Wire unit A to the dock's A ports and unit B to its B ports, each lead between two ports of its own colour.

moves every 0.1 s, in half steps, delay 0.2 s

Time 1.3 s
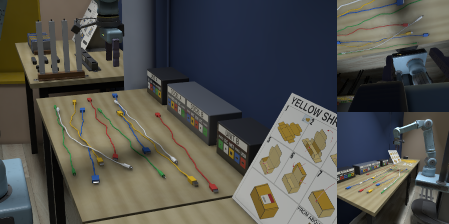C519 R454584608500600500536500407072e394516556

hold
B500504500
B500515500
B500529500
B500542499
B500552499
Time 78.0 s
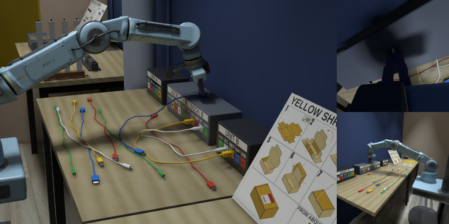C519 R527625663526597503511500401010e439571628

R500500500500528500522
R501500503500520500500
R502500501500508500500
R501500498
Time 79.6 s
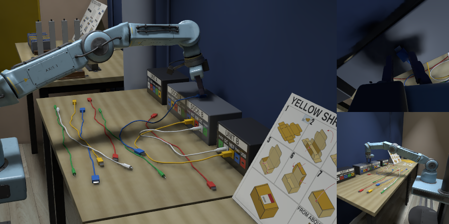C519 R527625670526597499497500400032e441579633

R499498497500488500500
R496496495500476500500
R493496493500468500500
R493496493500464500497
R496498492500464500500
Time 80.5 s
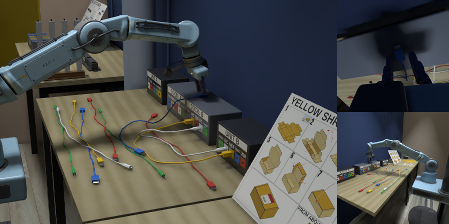C519 R524624668524597510539500408032e439569627

R498512499500494500500
R500512500
R500512500
R500512500
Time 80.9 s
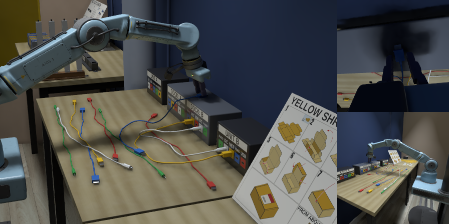C519 R524626667523597512545500411028e439568626

R500508500
hold
R500500500
R500500500500500500472
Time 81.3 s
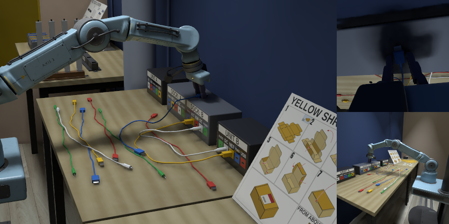C519 R524628667523597512545500411028e440568626

hold
hold
hold
hold
hold
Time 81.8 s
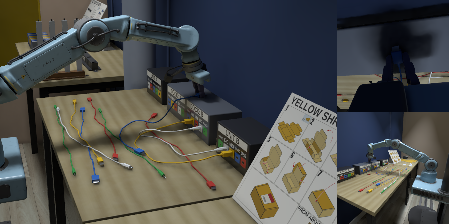C519 R524628667523597512545500411019e440568626

hold
hold
R490486493500502500500
R477476487
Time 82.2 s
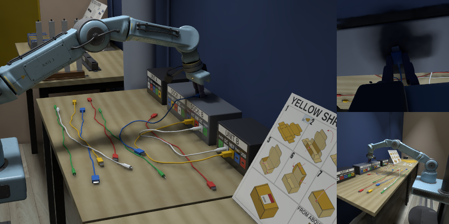C519 R524628667523597512545500411019e440568626

R458478476500506500500
R442494468500508500500
R431500460500510500500
R427506457500510500500
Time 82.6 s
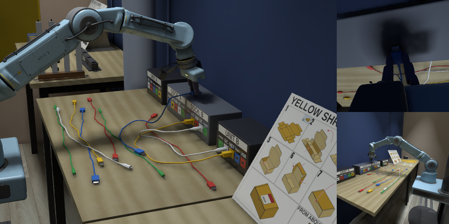C519 R514624661524596511541500409019e432556623

R446530465500508500500
R467556477499506502500
R488574492
R500576500
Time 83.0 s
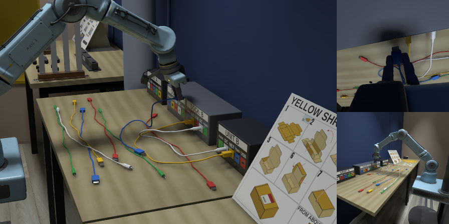C519 R504630655525596510536500407019e425546620

R509566504
R514548505
R509524504
R504508501
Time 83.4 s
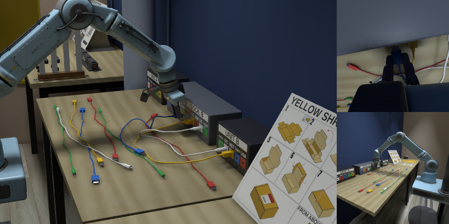C519 R506644655524597509536500407019e430552622

hold
hold
hold
hold
R506502502
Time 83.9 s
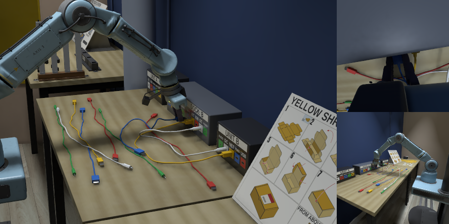C519 R506645655524597509536500407019e430553623

R513502506
R515500506
R514498505
R514500505
R513500506
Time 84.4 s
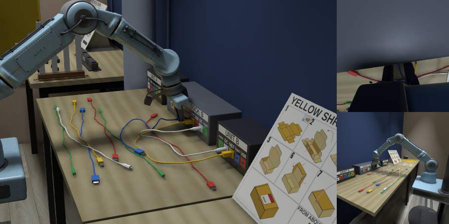C519 R508645656524597509536500407019e432555623

R511500505501498498500
hold
hold
R517500507
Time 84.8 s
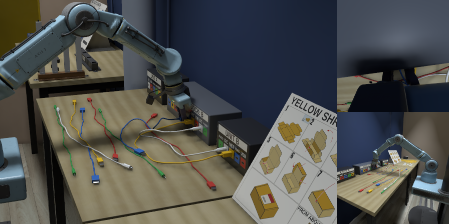C519 R509645657523597509536500407019e433556623

R523500509
R520500509
R515500506
R505500503
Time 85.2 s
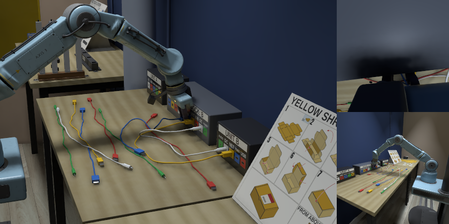C519 R510645657523597509536500407019e434558623

R497500501
R496500499
hold
hold
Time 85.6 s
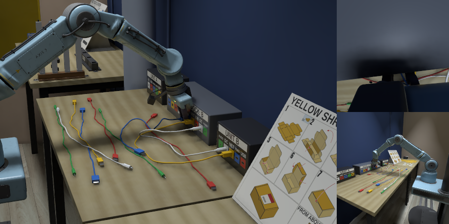C519 R510645657524596510536500407019e433557623

R496500499499500502510
R496500499499500502505
hold
hold
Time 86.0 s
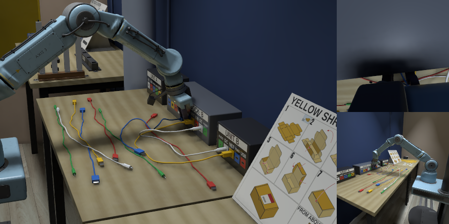C519 R510645657524597509536500407024e433557623

R497486501500502500500
R493464500500504500500
R488450496500514500500
R486448493500526500500
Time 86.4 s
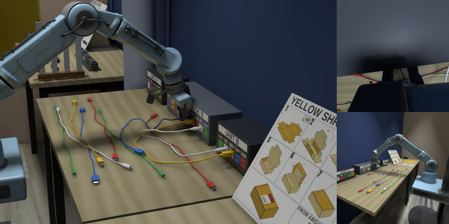C519 R509642657524597509535500406024e431554623

R480462486500536500500
R474480475500538500500
R466494465500538500500
R462500459500540500500
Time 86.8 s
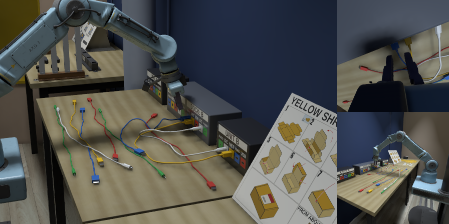C519 R505634654526597503512500401024e424548625

R461502461500540500503
R461504461500538500500
R461502461500538500500
R462502459500538500500
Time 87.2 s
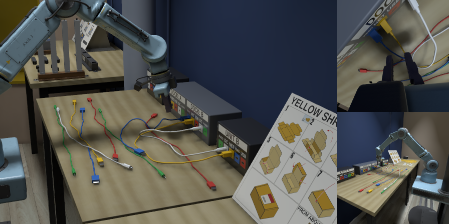C519 R497634645526597496482500402027e417543627

R462502459500538500500
R460504460499538502500
R461504461499538502500
R461506461500540500500
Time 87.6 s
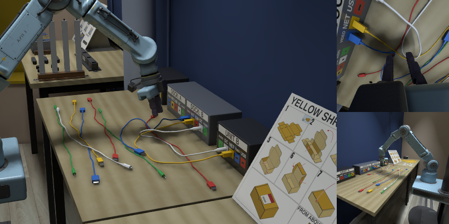C519 R487635635523597488452500412027e411539628

R462508459500540500500
R461508461500538500500
R463508465500534500500
R472508471499530502500
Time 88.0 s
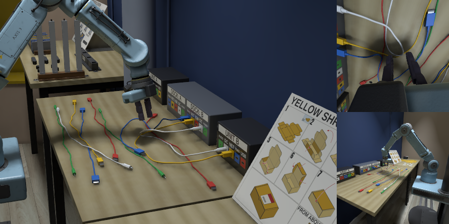C519 R480636628519597483431501428027e406537630

R482508480499520502500
R491504492
hold
R500500500500500500500
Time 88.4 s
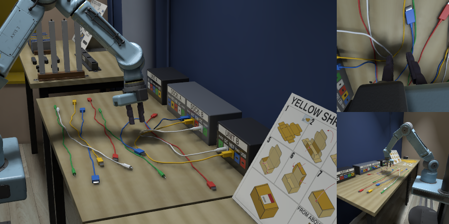C519 R475637623516597480421500439027e404537631

R500500500
B500495500
B500483500
B500468500
B500459500
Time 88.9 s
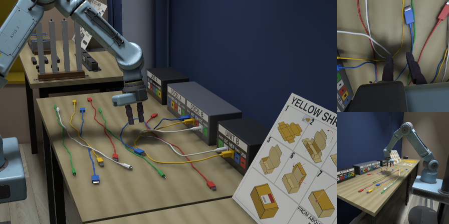C519 R476637621516597479421500439027e405537629

B500459500
B500468500
B500484500
hold
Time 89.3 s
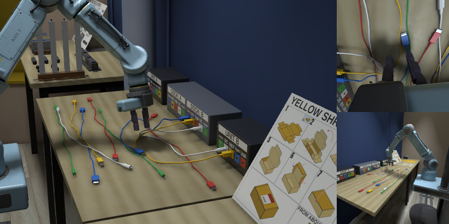C519 R482637605516597480421500439027e411537613

hold
hold
hold
hold
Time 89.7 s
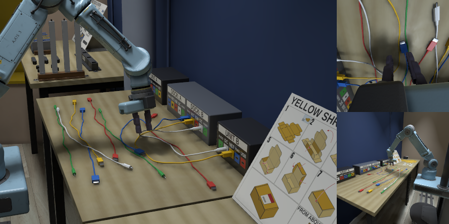C519 R482637605516597480421500439027e411537613

hold
R492518497500494500500
R485536494500488500500
R481552492500486500500
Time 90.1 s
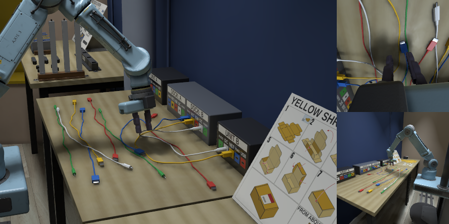C519 R481640604516597480423500437027e411537613

R483558493500486500500
R489552495
R495538497
R491520492
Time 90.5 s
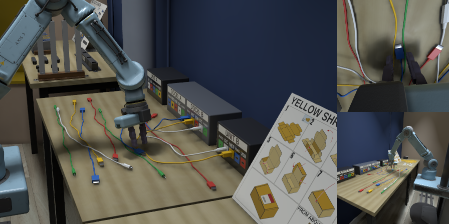C519 R478651603518597481428500431027e415540613

R485506487500500500497
R483498486
R484500484
R484500484
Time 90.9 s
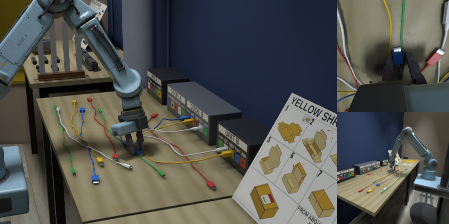C519 R476653600518597481428500431024e416540613

R486500485
R498500496
R507500507
R513500514
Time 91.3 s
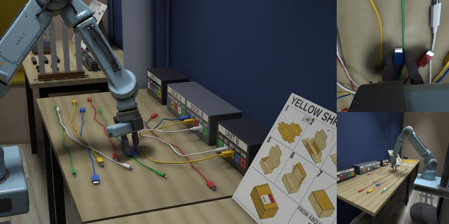C519 R474653598518597481428500431024e415539611

R513500514
R509500508
R503500502
hold
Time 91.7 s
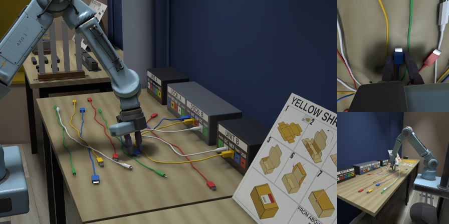C519 R476653601518597481428500431024e416540613

hold
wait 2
R500500500500506500500
R499500502500512500500
R499500502500518500500
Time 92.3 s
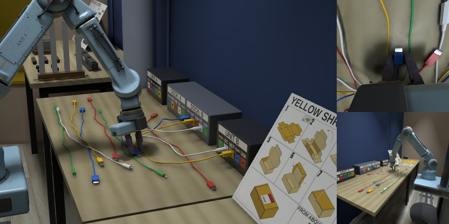C519 R476653601517597481426500433024e416540613

R499500502500522500500
R500502500500520500500
R500506500500514500500
R500508500500508500500
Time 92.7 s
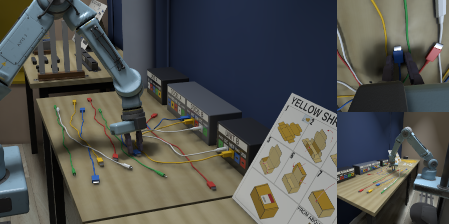C519 R476653601514597479417500444024e415542616

R500508500
hold
hold
R500500500500500500476
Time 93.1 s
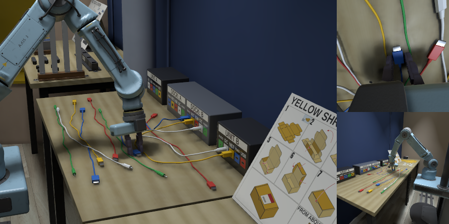C519 R476654601514597478416500446024e416543617

hold
hold
hold
hold
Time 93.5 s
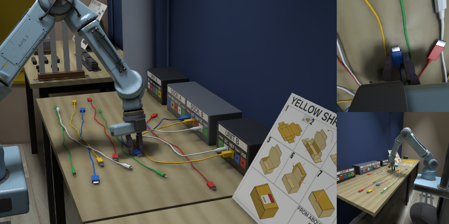C519 R476654601514597478416500446019e416543617

hold
hold
hold
R500474500
R501448498500498500500
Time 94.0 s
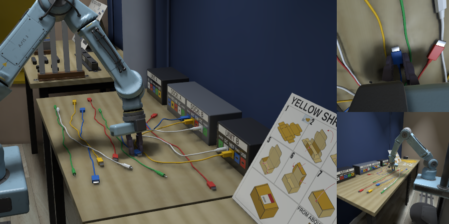C519 R476654601514597478416500446019e416543617

R506430495500494500500
R517426492500486500500
R532440481500476500500
R548462470500466500500
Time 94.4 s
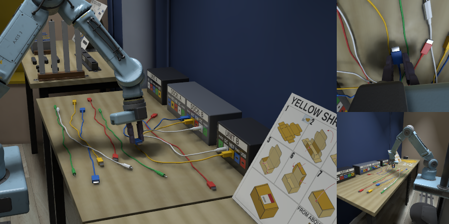C519 R477641600515597479419500442019e410536612

R558482465500462500500
R562492463500462500500
R564498459500462500500
R564500459500462500500
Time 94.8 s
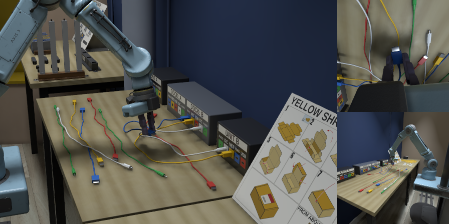C519 R491635592520597484440500420019e416534602

R564500459500462500500
R564500459500462500500
R564500459500462500500
R564500459500462500500
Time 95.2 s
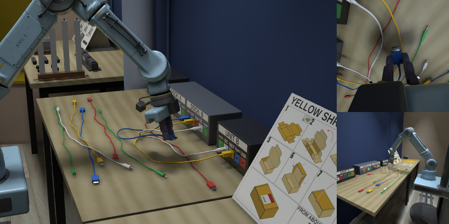C519 R503635584523597490462500408019e426537590

R563500461500462500500
R563500461500462500500
R563502461500462500500
R562504463500462500500
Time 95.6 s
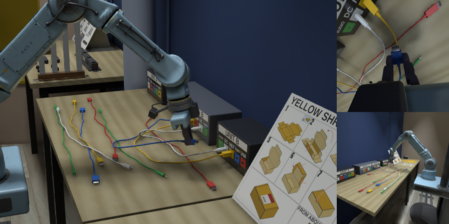C519 R517635576525597497489500401019e436542578

R556510471501464498500
R550520481501464498500
R541532494500466500500
R535542502500470500500
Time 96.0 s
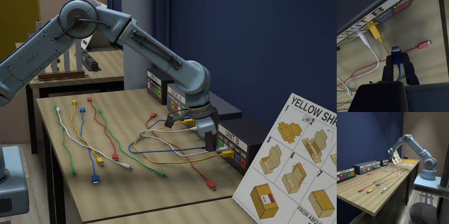C519 R530637570525597504517500401019e445550568

R534540511500476500500
R531528512500484500500
R519514511500492500500
hold
